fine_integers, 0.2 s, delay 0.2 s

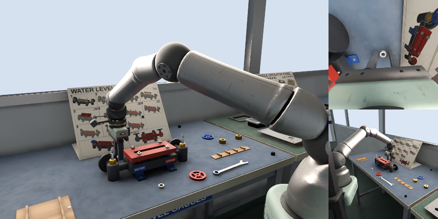R 606 -365 864, 0 0 -100, 58 -81 0, 33. Camera 321 472 1262, 12 -96 -24, -99 -12 0
60609,-36506,86373,29907,9595,-31,3303

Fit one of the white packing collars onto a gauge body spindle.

60603,-36483,86368,29894,9589,-26,903
